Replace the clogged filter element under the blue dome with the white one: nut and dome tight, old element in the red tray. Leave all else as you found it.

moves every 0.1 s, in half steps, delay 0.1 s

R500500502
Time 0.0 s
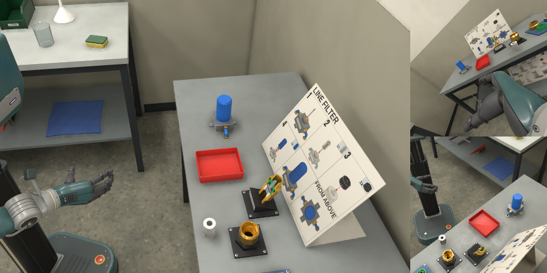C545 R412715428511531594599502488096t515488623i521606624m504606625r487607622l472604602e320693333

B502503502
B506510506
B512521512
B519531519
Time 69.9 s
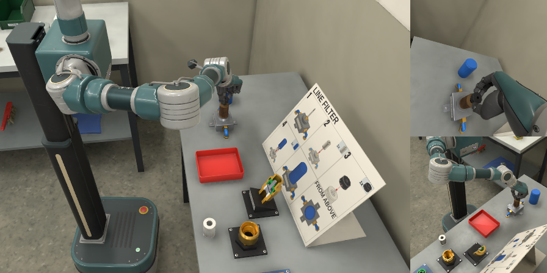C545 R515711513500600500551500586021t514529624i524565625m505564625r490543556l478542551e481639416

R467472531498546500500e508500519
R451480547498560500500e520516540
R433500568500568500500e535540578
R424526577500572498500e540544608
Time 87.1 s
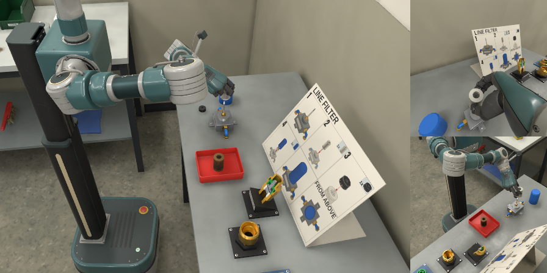C545 R515701512536583542576500436028t515526624i524569625m506568624r490542556l478542551e485635432

R498510502
R496524500i498487497m501493498r500501500
R496542502
R496556502
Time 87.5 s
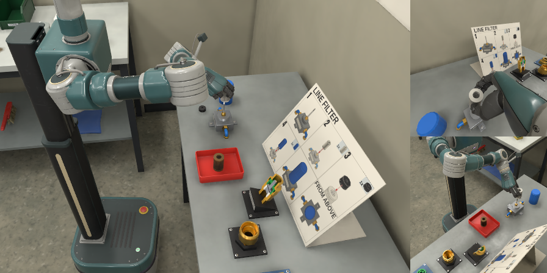C545 R515708512536583542576500435028t515526624i524570626m507568625r490543556l478542551e486638432

R498562502
R498556502
R498544502
R498534502
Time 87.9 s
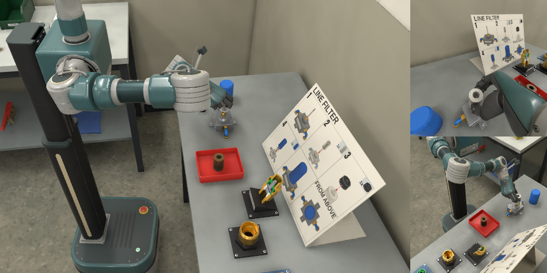C545 R515719512536583542576500435028t515526624i524570626m507568625r490543556l478542551e487645435

R498526502e503512508
R498520500
R496522500
R498518500
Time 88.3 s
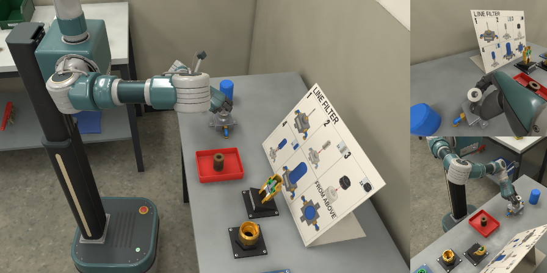C545 R515722512536583542576500435028t515526624i524570626m507568625r490543556l478542551e488647436

Rt502513497i498489497m499495498
Rt502514497
Rt502516496i498488497m500494498
Rt502514497i498490497m500496499
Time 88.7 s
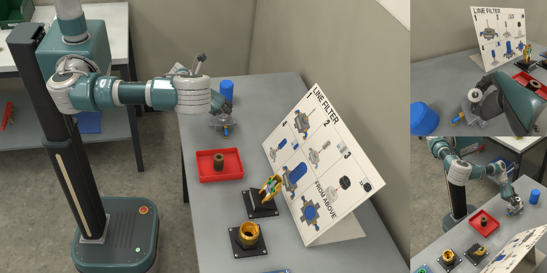C545 R515723512536583542576500435029t515525624i523570625m507568625r490543556l478542551e488648436

Rt501507499i499495499m500498500
Rt500501500i501500500m499500500
R500498504t500499500i500501500m500501500
Rt500499500i500502500m500502500
Rt500498500i500502500m500502500
Rt500498500i500503500m500503500
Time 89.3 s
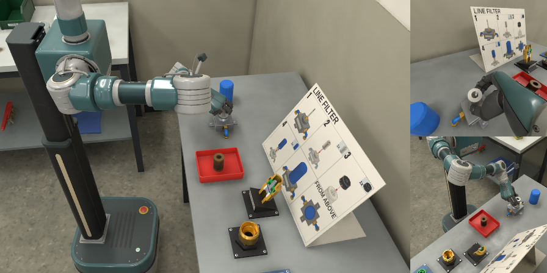C545 R515722512536583542576500435033t515523624i524572626m506570625r490543556l478542551e488647436

R496494500t500492500i500507500m500508500r500498503l501498502
R494482497m500508500r500497504l500499503
R492466495t500494500r500498506l501498506
R490450495l500499504
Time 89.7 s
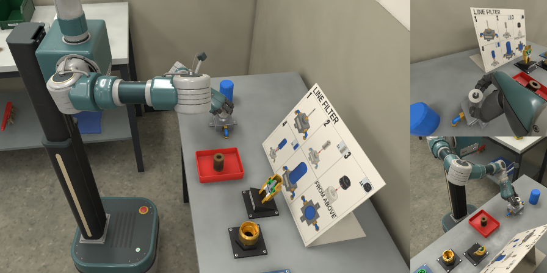C545 R515720511536583542576500435047t515516624i524578626m506578625r490540559l478541553e488645434

R486440499496494502500l500500502
R481436508491482505500r500500502l500500502
R473450527483464512500r500500502
R467474551470444517500r500500502
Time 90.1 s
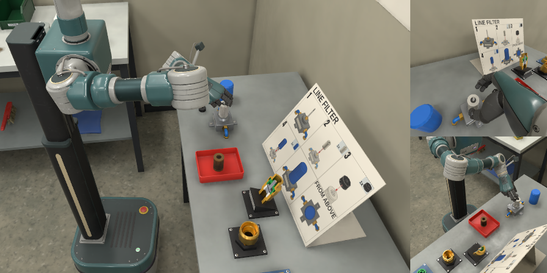C545 R511708512530586542582500442050t515514624i524579626m506579625r490540564l478540558e485636431

R461498567462432516500r500500502l500500501
R459512572459428512500
R459532568459428508500
R462558561462434502500l501500501e507500571
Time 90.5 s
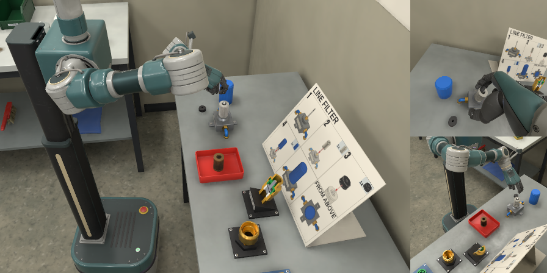C545 R503709524504597524599499487050t515514624i524579626m506579625r490540566l478540559e485630442

R467580547468444499500
R475592532476458498500
R482584518484472496500e517568532
R487564511490482497500e515566514
